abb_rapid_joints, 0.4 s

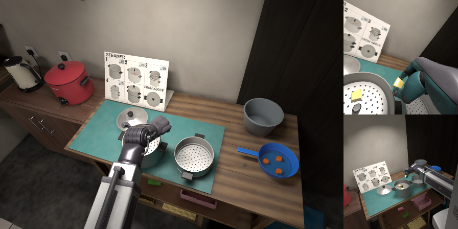R joints -28 96 30 -14 -49 35, 639 300 189, 17 22 -96, 98 1 18, 4, tips 15 29 122, 15 64 122, 7 32 70, -8 29 64, -17 31 56. Torso joints 622. Base. Camera 319 -100 889, 46 45 -77, 63 -77 -7
MoveAbsJ [-28.1,96.3,29.7,-13.8,-49.2,35.1], vmax, fine, tool0;
g_MoveTo 3.7;
Set_thumb [14.9,29.3,121.8];
Set_index [15.5,63.9,122.5];
Set_middle [6.8,32.1,69.9];
Set_ring [-7.9,28.5,64.1];
Set_little [-17.0,31.2,56.1];
Set_torso [621.7];
Set_base [0.0,0.0,0.0];

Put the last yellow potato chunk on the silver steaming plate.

MoveAbsJ [-33.1,95.8,57.3,-1.5,-57.4,26.7], vmax, fine, tool0;
g_MoveTo 0.0;
Set_thumb [16.7,43.7,117.3];
Set_index [17.3,50.5,119.6];
Set_middle [6.8,32.0,69.6];
Set_ring [-8.0,28.6,62.7];
Set_little [-16.6,30.8,57.3];
